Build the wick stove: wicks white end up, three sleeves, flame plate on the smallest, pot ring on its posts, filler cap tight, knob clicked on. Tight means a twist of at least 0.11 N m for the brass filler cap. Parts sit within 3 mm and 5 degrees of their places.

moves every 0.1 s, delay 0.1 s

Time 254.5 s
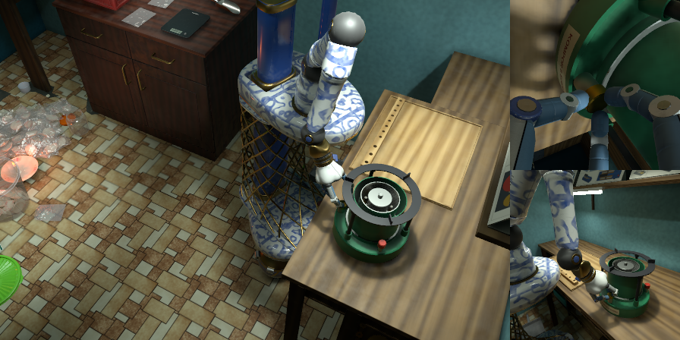C550 R570812477539583459557444439017t500485644i517509645m490512645e563682522

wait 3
R502501500500500500500t500519489i472485481m522483481
R504503499500499501500t500508495i483491491m511490491
R504502499499497501500t500494501i499500500m495499500
R503502499500495500500t500488503i507504502m488503502
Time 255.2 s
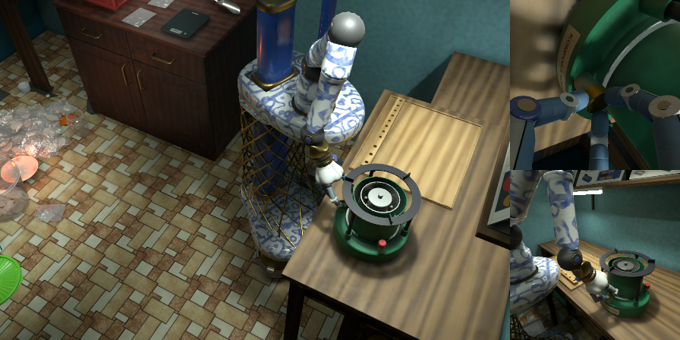C550 R570812477539583460558444440018t500484644i517509645m489512645e563682522

R502502499500494500500t500488503i508505502m486504502
R499501500500495500500t500489503i511506503m485504503
R492496505t500497500i505503501m493501501
R484491509501500500500t500498499i503502500m497501500
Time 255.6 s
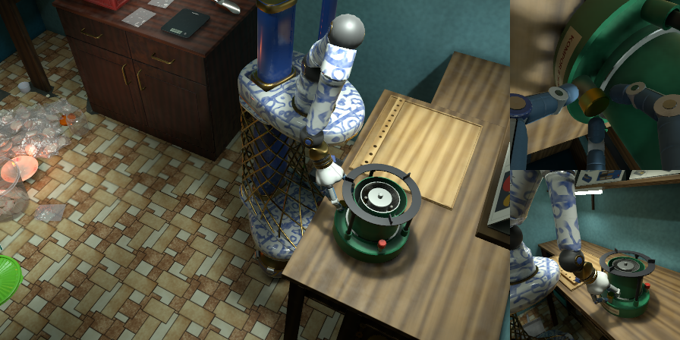C550 R571812477542583463562444445039t500472647i523513646m477514646e562683520

R475489501506506498500t500495499i506503500m495503500
R468491488512512495500t500488500i510506500m490506500
R469494473519519493500t500484500i514508500m486508500
R475497464524524493500t500482500i516509500m484509500
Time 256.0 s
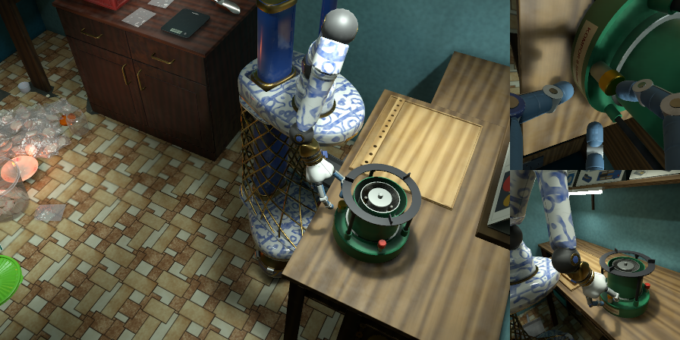C550 R561808477542584466555447436052t500466646i529517647m471517647e557681523

R485499458525526494500t500482500i516509500m484510500
R493500455525527495500t500487500i512507500m488507500
R500500453525528496500
R504500453524529497500
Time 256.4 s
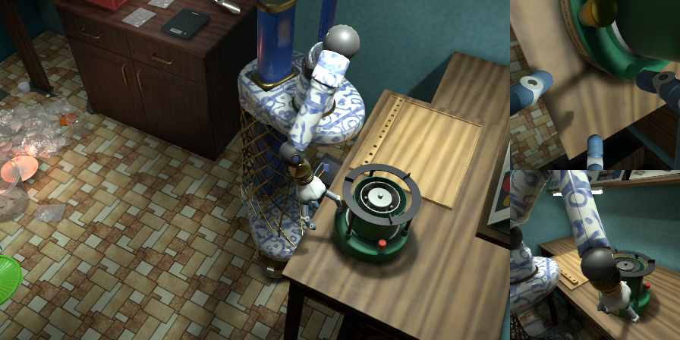C550 R554808460541590482522471407093t500445647i547527647m453527647e560689513

R508499453524529498500e517539472
R512499454523529499500
R518502456523529501500
R524504460523530502500
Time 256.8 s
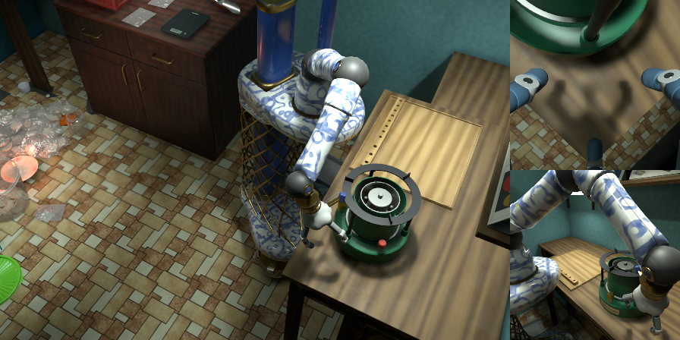C550 R557807441539592499480507402099t500442646i550529647m450529647e566706501

R532505468522530503500
R539504477522529504500
R543502489521528505500
R543502498519526506500
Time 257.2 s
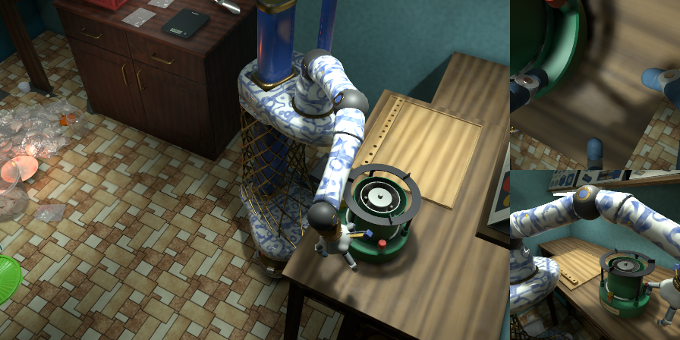C550 R570809427536592515442535427099t500442646i550529647m450529647e568726492

R534503505512516503500
R522504508504506500500
R511502507
R504501503
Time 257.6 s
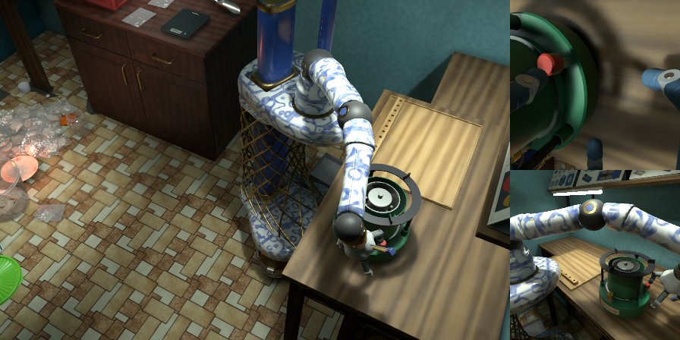C550 R584811429535591523424542450099t500442646i550529647m450529647e573731492

R501500500500500500500
hold
hold
hold
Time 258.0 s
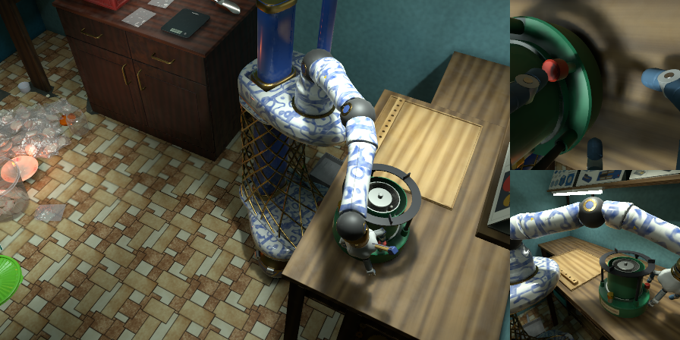C550 R585811429535591523424542451099t500442646i550529647m450529647e574731492

R502504501
R504507501
R504508501
R502507500
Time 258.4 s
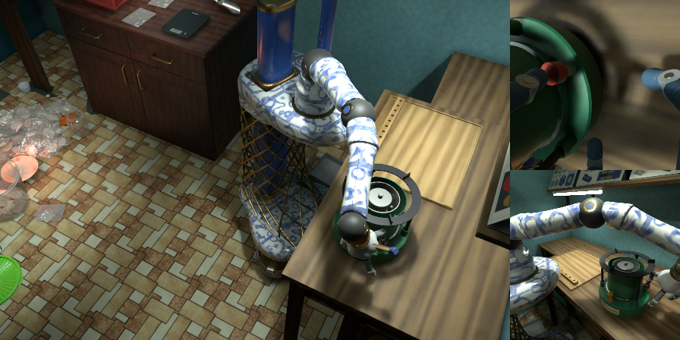C550 R586813430535591523424542450099t500442646i550529647m450529647e574731492

R500507500
R498507499
R497508499
R498510499
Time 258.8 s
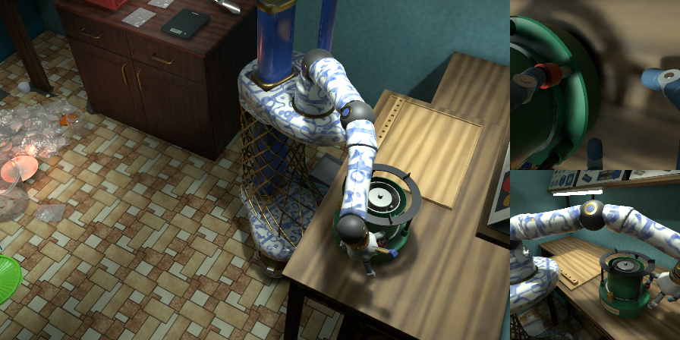C550 R586815430536590523424543451101t500439646i550529647m450529647e574733492

R498511499t500505501
R499512499t500508502
R500511499t500510502
Rt500513502
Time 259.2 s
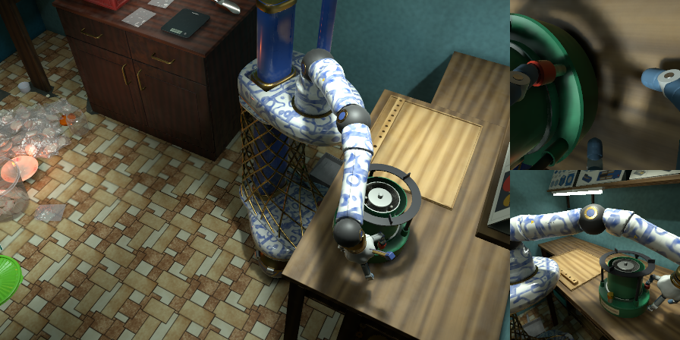C550 R585817429538589524425545451105t500433645i550529647m450529647e571736491

R501509500t500516502
Rt500518502
Rt500519502
Rt500521502
R501508500t500522502
R502502501t500523501
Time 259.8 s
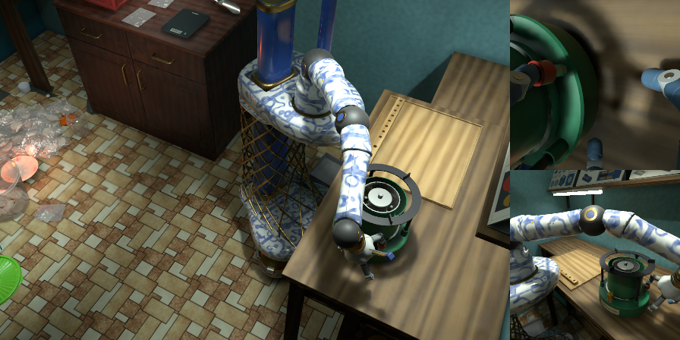C550 R585817429539589525426546452104t500435646i550529647m450529647e570737490

R504496502t500524501e516489505
R503493501t500522500
R501492499t500519500
R497492494t500513499
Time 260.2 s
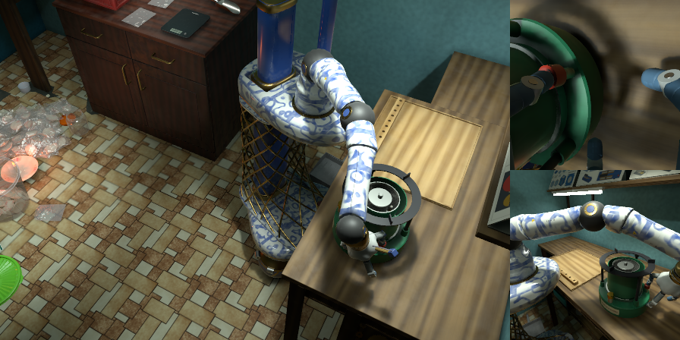C550 R586814430537590524425544451094t500450647i550529647m450529647e574734491

R492491489499500502500t500505499
R480484486497500504500t500490500
R468477486495500507500t500484500
R461468490493500511500t500485500
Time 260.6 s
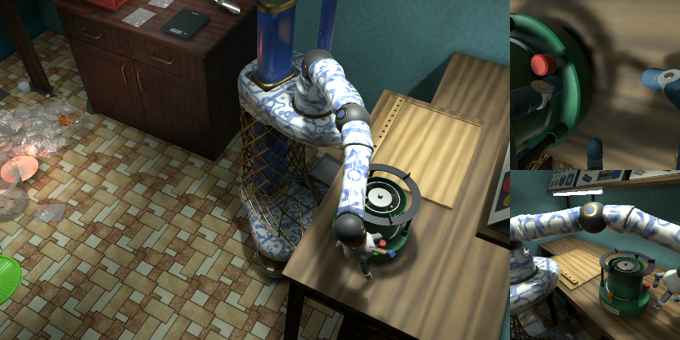C550 R580809425533592521423539450091t500454647i550529647m450529647e570734491

R457462494491500514500
R457458498490500515500
R458457500490500516500e515465515
R463459499491500515500
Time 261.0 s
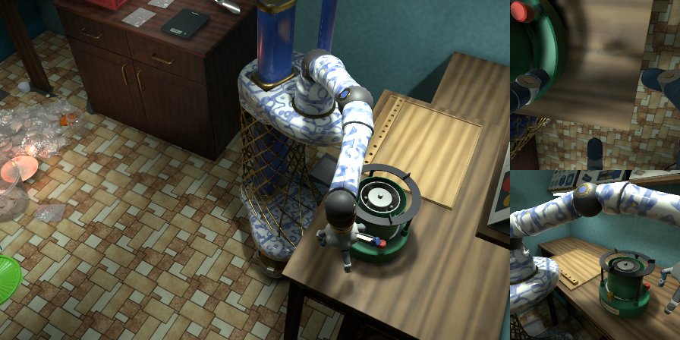C550 R562793422515599508417517446099t500443647i550529647m450529647e571722494

R469463497493500512500
R478471494496500508500
R487481492
R495491494
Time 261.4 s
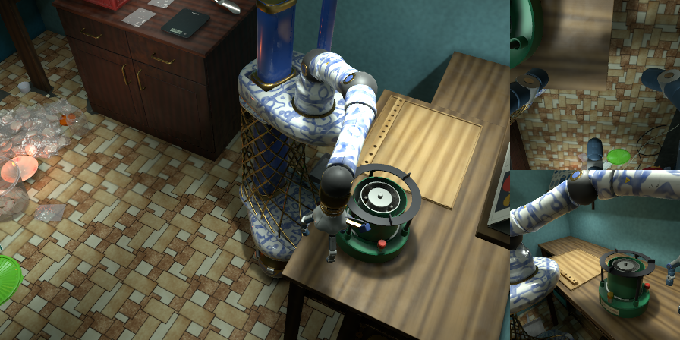C550 R550779420500600500416500445099t500442647i550529647m450529647e573713498

hold
hold
hold
hold
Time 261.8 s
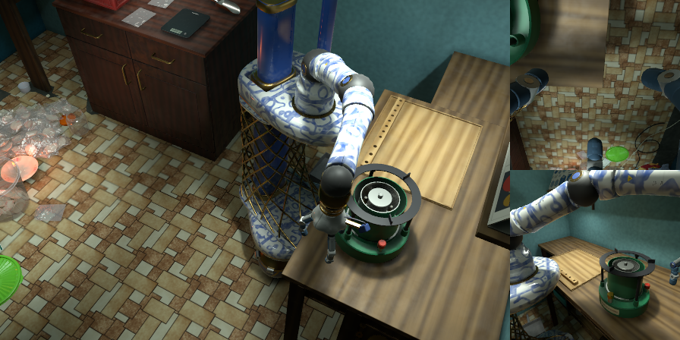C550 R549777419500600500416500445099t500442647i550529647m450529647e571714497

hold
hold
hold
hold
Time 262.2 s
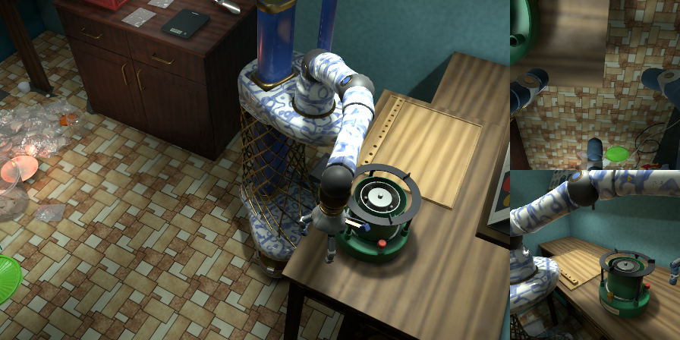C550 R549777419500600500416500445099t500442647i550529647m450529647e571714497

hold
hold
hold
hold
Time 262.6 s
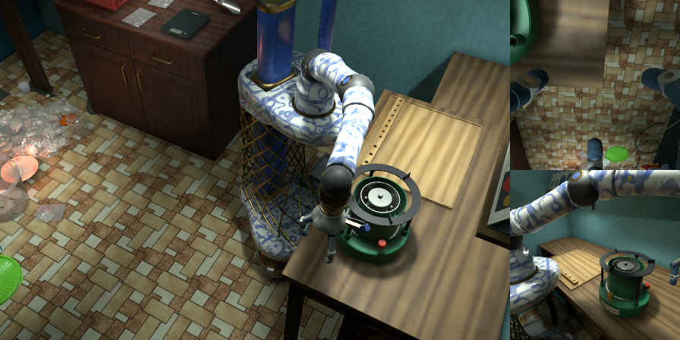C550 R549777419500600500416500445099t500442647i550529647m450529647e571714497

done
